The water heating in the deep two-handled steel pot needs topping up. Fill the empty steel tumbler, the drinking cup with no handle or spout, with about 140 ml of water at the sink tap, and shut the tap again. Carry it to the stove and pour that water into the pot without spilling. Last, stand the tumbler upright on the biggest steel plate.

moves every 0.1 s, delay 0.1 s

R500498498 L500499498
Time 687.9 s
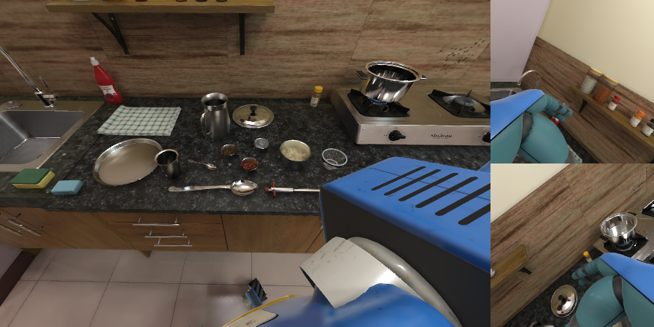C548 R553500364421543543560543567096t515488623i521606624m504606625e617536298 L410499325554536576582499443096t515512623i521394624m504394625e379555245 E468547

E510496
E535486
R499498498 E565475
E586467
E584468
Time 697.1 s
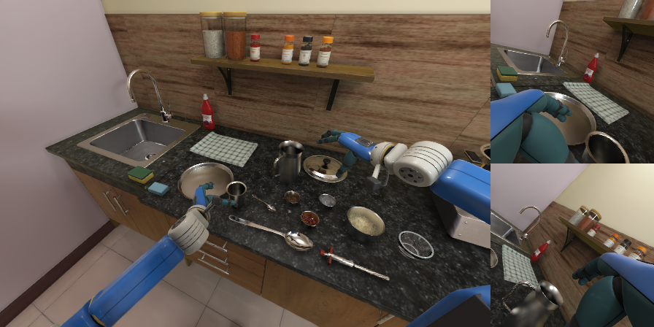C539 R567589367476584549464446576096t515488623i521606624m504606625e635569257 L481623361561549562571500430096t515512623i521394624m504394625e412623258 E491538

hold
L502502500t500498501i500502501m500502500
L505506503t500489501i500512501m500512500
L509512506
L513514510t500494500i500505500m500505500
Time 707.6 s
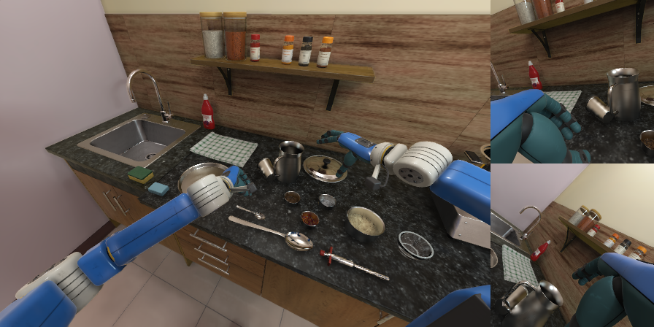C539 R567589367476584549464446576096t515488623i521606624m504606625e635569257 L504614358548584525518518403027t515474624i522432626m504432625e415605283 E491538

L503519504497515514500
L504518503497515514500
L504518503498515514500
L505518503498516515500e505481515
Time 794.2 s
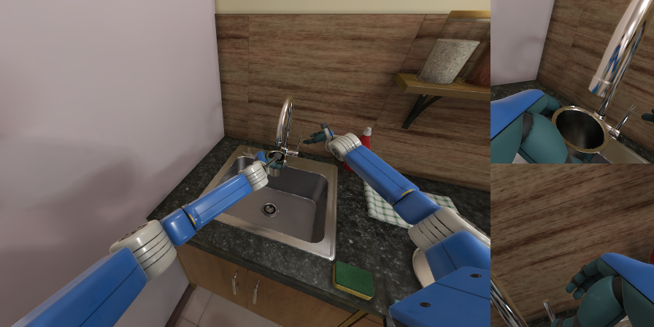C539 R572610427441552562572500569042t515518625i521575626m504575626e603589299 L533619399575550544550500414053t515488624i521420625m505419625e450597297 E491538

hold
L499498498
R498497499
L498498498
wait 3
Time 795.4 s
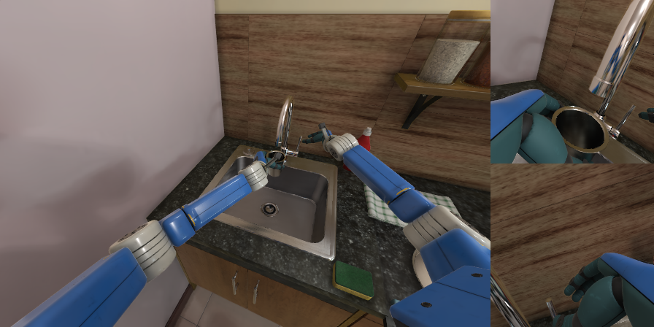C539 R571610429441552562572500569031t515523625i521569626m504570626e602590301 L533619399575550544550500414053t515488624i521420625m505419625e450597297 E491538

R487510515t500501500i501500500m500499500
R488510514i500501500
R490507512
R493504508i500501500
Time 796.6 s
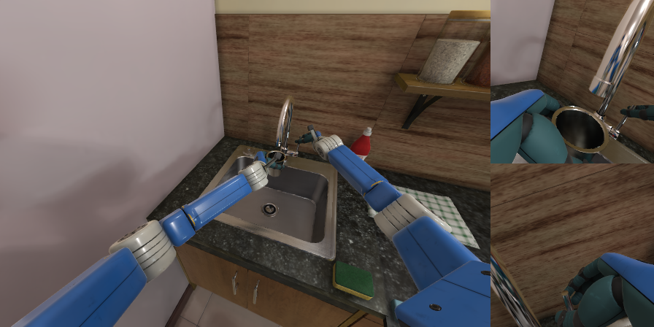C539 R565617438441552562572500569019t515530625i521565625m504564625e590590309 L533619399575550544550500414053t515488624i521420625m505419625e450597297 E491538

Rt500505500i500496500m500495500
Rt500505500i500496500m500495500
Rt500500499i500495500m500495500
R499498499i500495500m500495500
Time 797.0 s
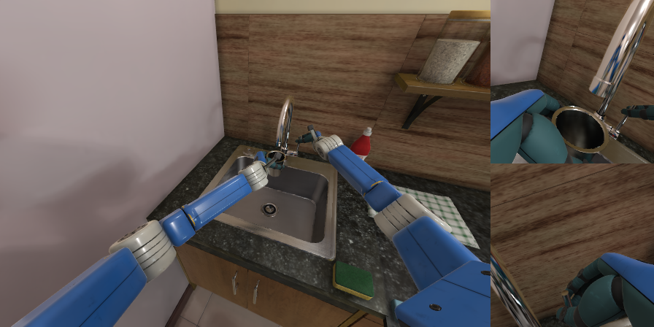C539 R565617438441552562572500569010t515534625i521560625m504559625e590590309 L533618399575550544550500414053t515488624i521420625m505419625e450597297 E491538

Rt500499500i500495500m500494500
Ri500495500m500494500
Ri500495500m500500499
Rt500503500i500498500m500498499
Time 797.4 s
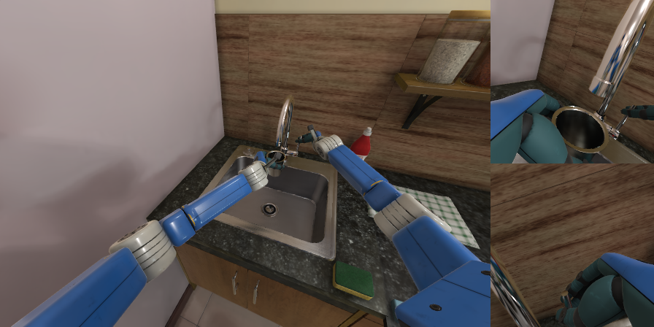C539 R565617438441553562572500569007t515533625i521554626m504554627e590589309 L533619399575550544550500414053t515488624i521420625m505419625e450597296 E491538

Rt501513496i499494497m501494497
Rt502523491i499489494m501490496
Rt503528488i499485492m501488494
Rt502525489i499488494m500487494
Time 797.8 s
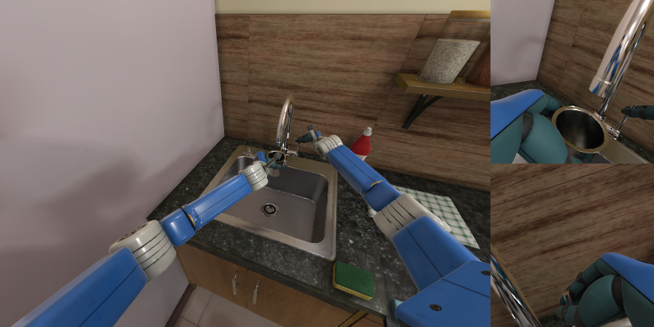C539 R565617438441552561572500569000t516537624i521549623m504554626e590590309 L533619398575550544550500414053t515488624i521420625m505419625e450597296 E491538

R501498497i500488494m500486493
R503498496500501500500
Ri499487494 L501497497500500500500
Rt503522491m504486493
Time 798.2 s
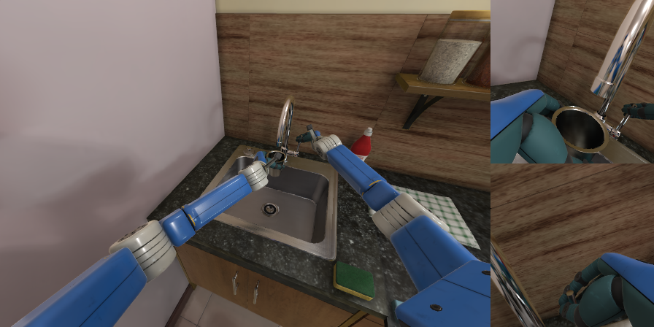C539 R564617439441552562572500569000t515540623i523547623m501553626e589589309 L533619398575550544550500414053t515488624i521420625m505419625e451597296 E491538

R503500495t503522490m504486492
Rt504524489i501486494m504486493 Lt502484498i500509499m499506499
R503500495t504525489
Ri502486493m502487493
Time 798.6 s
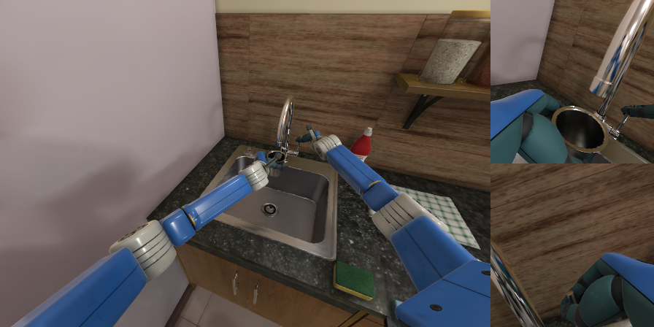C539 R564617439441552562573500569000t515540623i518548624m502552626e589590309 L533619398575550544550500414053t515488624i521420625m504419625e451597296 E491538

Ri501485493
Rm504486493
R503500494500500500500
R503499492501500499500t504525489
R502499490502500498500t503525489
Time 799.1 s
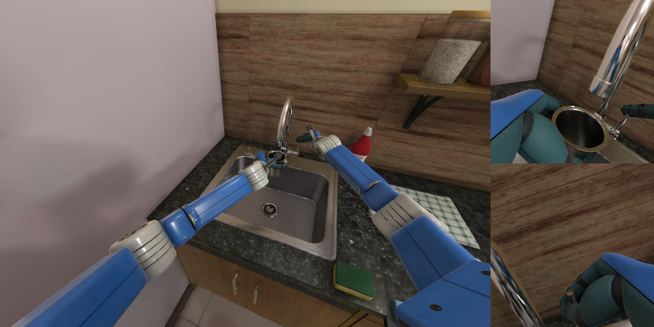C539 R564617438441551562572499569000t515541623i520549624m502552627e589590309 L533619398575550544550500414053t516488624i521420625m504419625e451597296 E491538

R502500487504501498500i499484492 Lt500485498
R501500486504501498500
R501500487503501498500
R503500490502500499500
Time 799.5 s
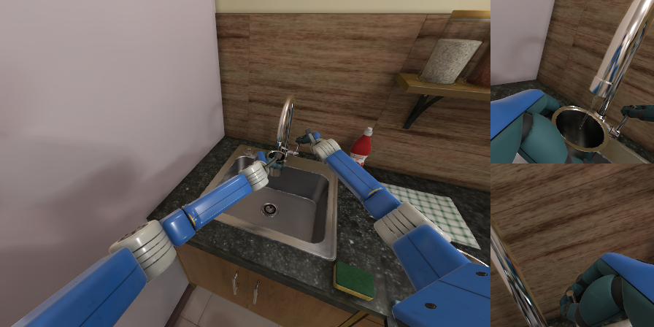C539 R563616436442549565572494569000t514541623i520549624m502553627e591594305 L533619398575550544550500414053t516488624i521420625m504419625e451597296 E491538

hold
R504500493t503524489m503484491
hold
hold
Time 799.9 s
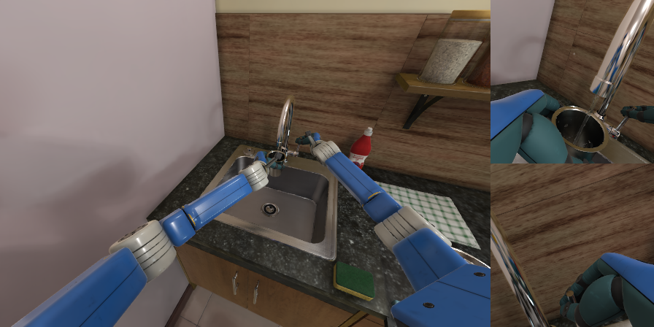C539 R563617435442548566572492569000t514541623i520548624m503553627e591595304 L533619398575550544550500414053t515488624i521420625m504419625e451597296 E491538

hold
hold
hold
hold
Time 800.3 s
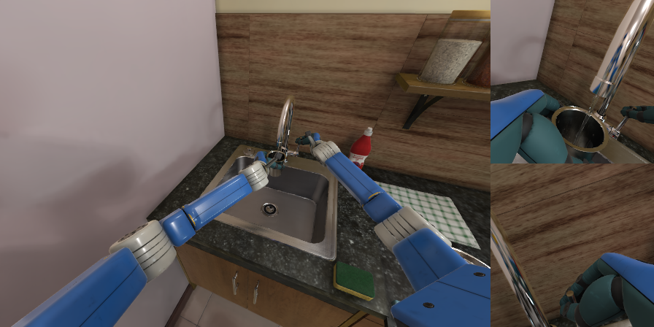C539 R563617435442548566572492569000t514541623i520548624m503553627e591595304 L533619398575550544550500414053t515488624i521420625m504419625e451597296 E491538

hold
Lt499485498
hold
hold
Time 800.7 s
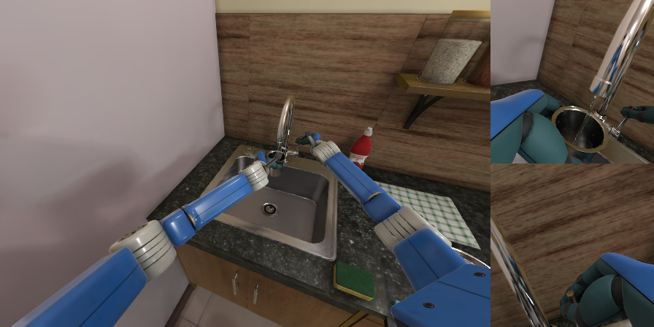C539 R563617435442548566572492569000t514541623i520548624m503553627e591595304 L533619398575550544550500414053t515488624i521420625m504419625e451597296 E491538

hold
Rt502524489i499483491
hold
hold
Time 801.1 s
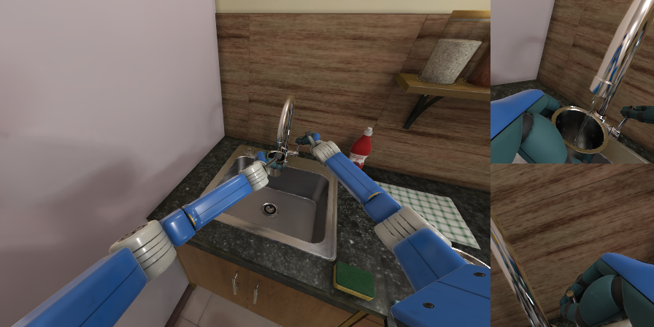C539 R563617435442548566572492569000t514541623i520548624m503553627e591595304 L533619398575550544550500414053t514488624i521420625m504419625e451597296 E491538

hold
hold
hold
hold
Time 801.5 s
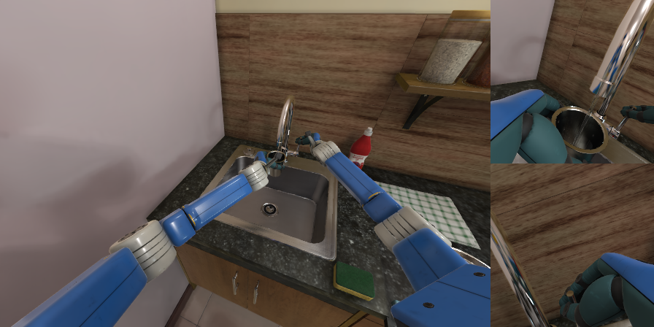C539 R563617435442548566572492569000t514541623i521548624m503553627e591595304 L533619398575550544550500414053t514488624i521420625m504419625e451597296 E491538

hold
hold
hold
hold
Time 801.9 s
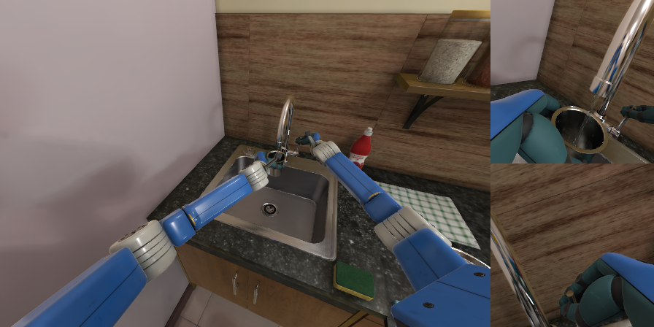C539 R563617435442548566572492569000t514541623i521548624m503553627e591595304 L533619398575550544550500414053t514488624i521420625m504419625e451597296 E491538

Lt502485498m501506499
hold
hold
hold
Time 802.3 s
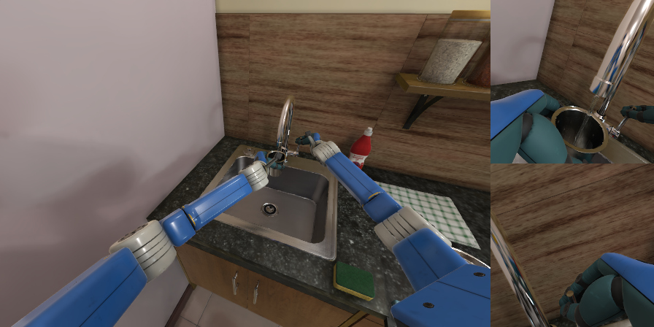C539 R563617435442548566572492569000t514541623i521548624m503553627e591595304 L533619398575550544550500414053t515488624i521420625m504419625e451597296 E491538

hold
hold
hold
hold
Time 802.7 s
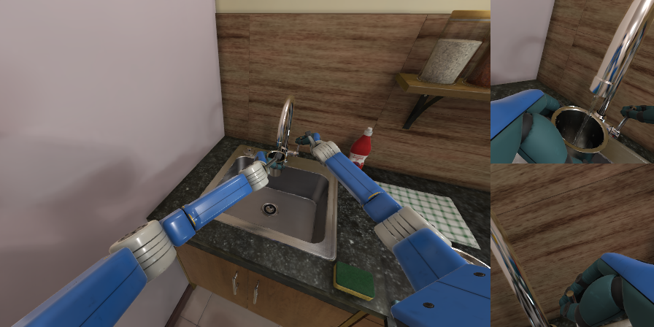C539 R563617435442548566572492569000t514541623i521548624m503553627e591595304 L533619398575550544550500414053t515488624i521420625m504419625e451597296 E491538

hold
hold
hold
hold
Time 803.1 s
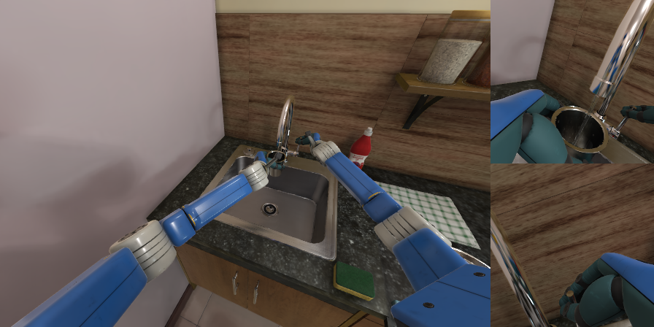C539 R563617435442548566572492569000t514541623i521548624m503553627e591595304 L533619398575550544550500414053t515488624i521420625m504419625e451597296 E491538

Rt501523490i498484492m502484491
hold
hold
hold
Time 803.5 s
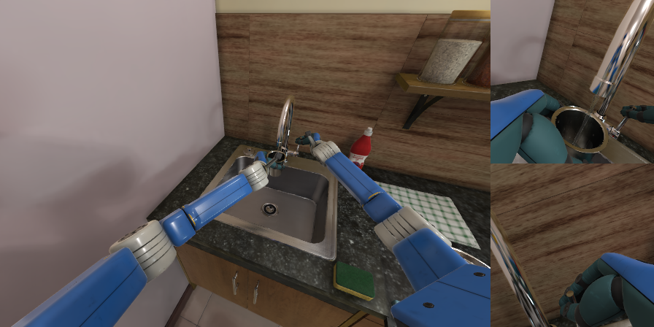C539 R563617435442548566572492569000t514541623i521547624m503553627e591595304 L533619398575550544550500414053t515488624i521420625m504419625e451597296 E491538

hold
hold
hold
hold
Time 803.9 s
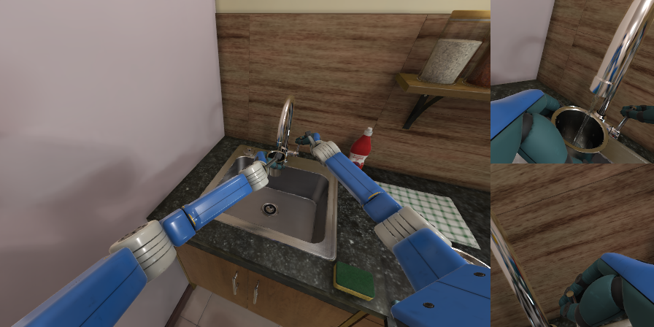C539 R563617435442548566572492569000t514541623i521547624m503553627e591595304 L533619398575550544550500414053t515488624i521420625m504419625e451597296 E491538

hold
hold
hold
hold
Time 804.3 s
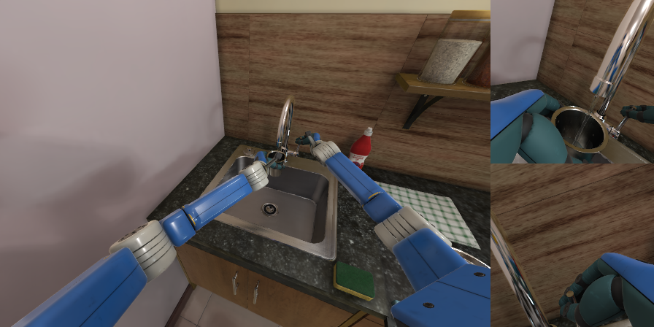C539 R563617435442548566572492569000t514540623i521547624m503553627e591595304 L533619398575550544550500414053t515488624i521420625m504419625e451597296 E491538

hold
hold
hold
hold
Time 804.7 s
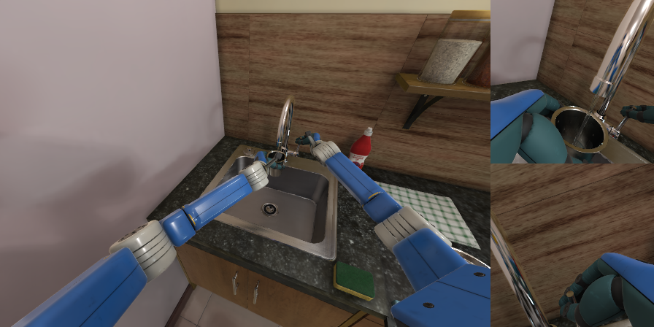C539 R563617435442548566572492569000t514540623i521547624m503553627e591595304 L533619398575550544550500414053t515488624i521420625m504419625e451597296 E491538

hold
hold
hold
hold
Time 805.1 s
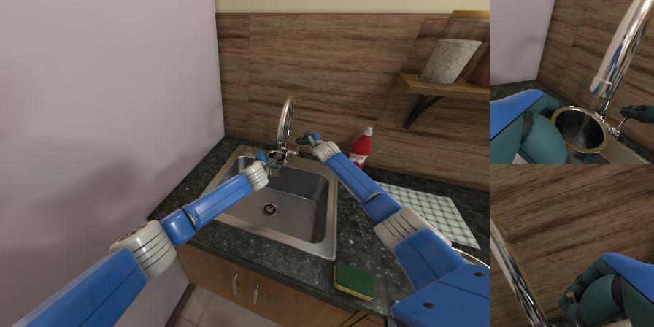C539 R563617435442548566572492569000t514540623i521547624m503553627e591595304 L533619398575550544550500414053t515488624i521420625m504419625e451597296 E491538

hold
hold
hold
hold
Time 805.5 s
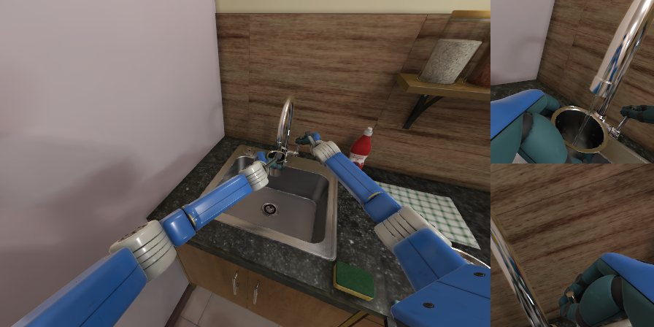C539 R563617435442548566572492569000t514540623i521547624m503553627e591595304 L533619398575550544550500414053t515488624i521420625m504419625e451597296 E491538

hold
hold
hold
hold
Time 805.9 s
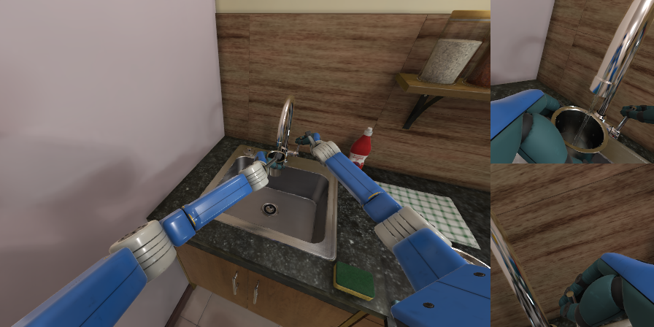C539 R563617435442548566572492569000t514540623i521547624m503553627e591595304 L533619398575550544550500414053t515488624i521420625m504419625e451597296 E491538

hold
hold
hold
hold
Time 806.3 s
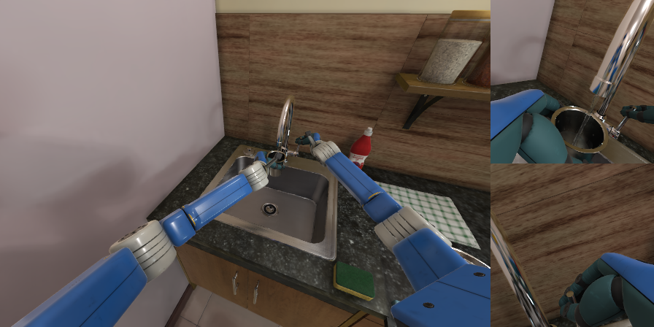C539 R563617435442548566572492569000t514540623i521547624m503552627e591595304 L533619398575550544550500414053t515488624i521420625m504419625e451597296 E491538

hold
Lt502485498
hold
hold
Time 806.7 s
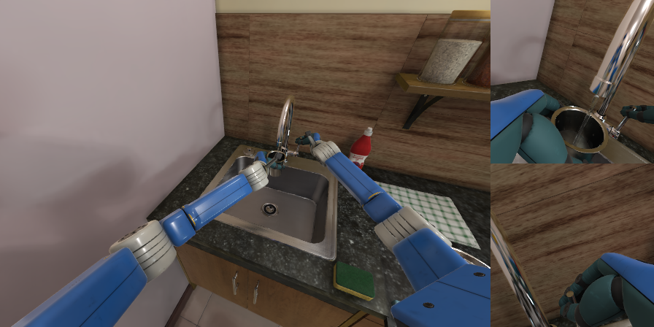C539 R563617435442548566572492569000t514540623i521547624m503552627e591595304 L533619398575550544550500414053t515488624i521420625m504419625e451597296 E491538

hold
hold
hold
hold
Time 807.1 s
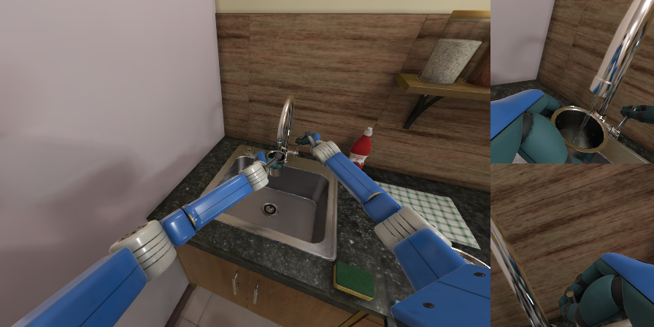C539 R563617435442548566572492569000t514540623i521547624m503552627e591595304 L533619398575550544550500414053t515488624i521420625m504419625e451597296 E491538

hold
R505500495
R506499498497501500500
R507499501495501501500
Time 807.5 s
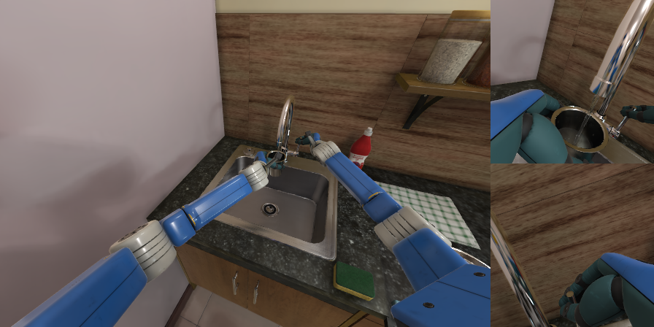C539 R563617435442548566572492569000t514540624i521547624m503552627e591595304 L533619398575550544550500414053t515488624i521420625m504419625e451597296 E491538

R509498505492501502500
R511498509491501503500t504525489
R513498510491501503500t506527487i498487493m501490494
R512499508493500502500 L501499500
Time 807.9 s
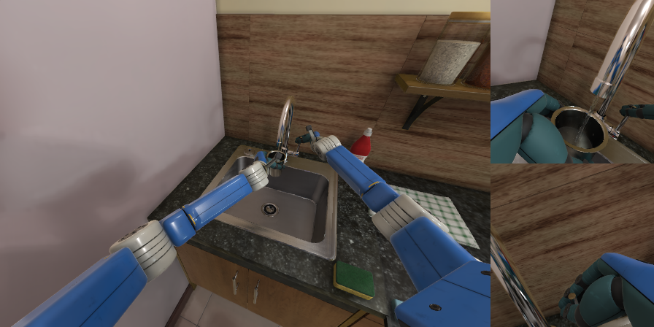C539 R564617439441552561573501569000t512539624i521545623m504548625e590590309 L534618399575550544550500414053t515488624i521420625m504419625e452597297 E491538

R511499504496500501500
hold
R509499499499501500500
hold
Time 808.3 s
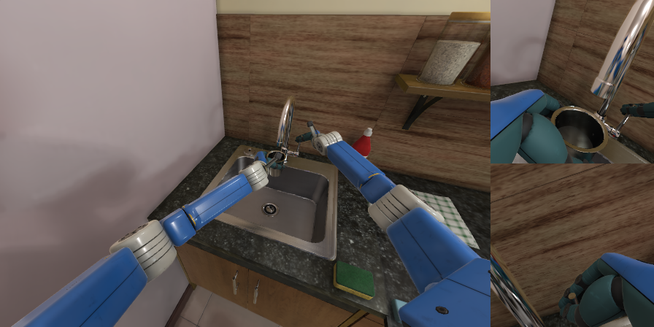C539 R565617441440554559572506569000t513539623i521545623m504547625e588586312 L534618399575549544550500414053t515488624i521420625m504419625e452597297 E491538

hold
Rt505523491i499492496m501496497 L500499497
R510498498t503503498i501510502m500511501 L499498493e492501500
Rt502480501i500529503m499530502 L496497487
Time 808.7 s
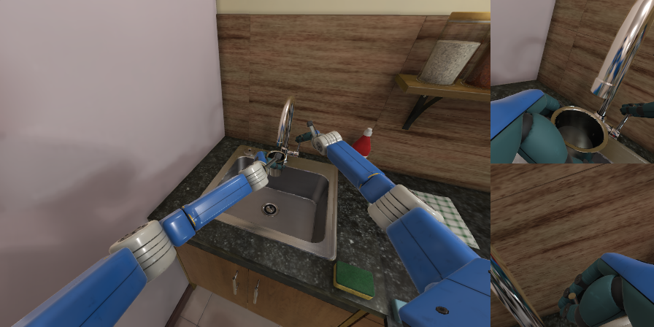C539 R565617441440554559572506569000t513539624i523544623m504547625e588586312 L533618398575549544550500414053t515488624i521420625m504419625e452597297 E491538

R510497498t501472501i500535503m500532502 L495497483
Rt500472500i500525501m501521500 L492496477
R502495496t500483499i498515499m501512498 L489493471
R500494495t500495500m500506499 L484491465e473514488
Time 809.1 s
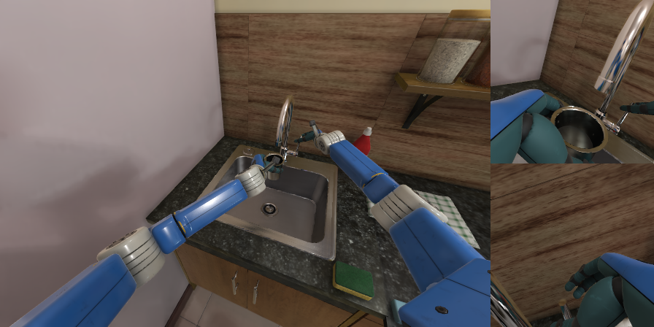C539 R567617440440555559573506568051t515512625i523578626m504578626e588586311 L530618391575550544550500414053t515488624i521420625m504419625e444600294 E491538

R502492493t500501500 L481490463e471513487
R507489489 L479487463500498500500e473511487
R512486484 L478483466500496500500e476509488
R517481478501499499500e529496484 L477476471500494500500
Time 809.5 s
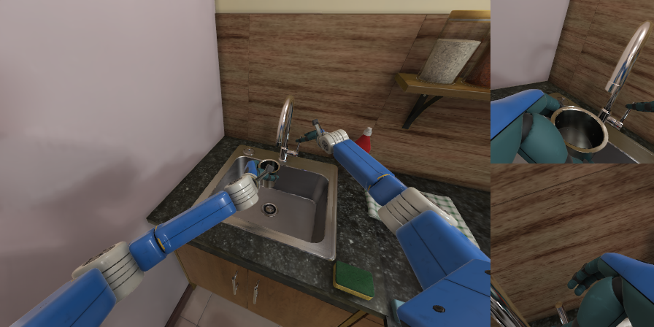C539 R569614438440555559573506568058t515510624i521583625m504583625e592586310 L523614377574550545552500415053t515488624i521420625m504419625e434606289 E491538

R520478473501498498500e534494480 L475471477500493500500
R516477469502495494500e536492476 L474466482500491500500
R509479466504492490500e535492473 L473465486500490500500
R501482466505489487500 L472463487500489500500
